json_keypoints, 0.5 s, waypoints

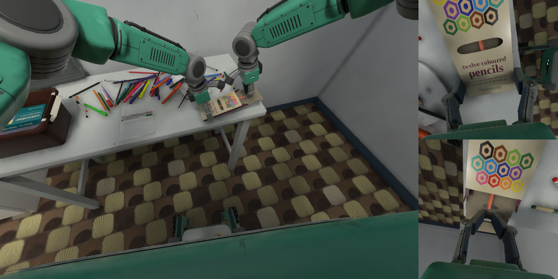R 598 -240 65, 4 -23 -97, 99 15 0, 16. L 571 -62 18, 4 -24 -97, -99 -16 0, 88. Base. Camera 114 -11 506, 53 -7 -84, -13 -99 0
{"right": {"points": [593.7, -212.2, 182.1, 580.7, -242.5, 65.4, 615.9, -237.1, 65.5]}, "left": {"points": [565.9, -34.1, 134.0, 517.6, -70.9, 17.3, 623.8, -54.0, 17.7]}, "base": [0.0, 0.0, 0.000]}

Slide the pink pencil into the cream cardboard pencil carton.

{"right": {"points": [591.6, -200.9, 179.4, 586.0, -229.7, 62.6, 606.3, -226.6, 62.6]}, "left": {"points": [565.9, -34.1, 134.0, 518.5, -70.8, 17.4, 623.0, -54.2, 17.7]}}
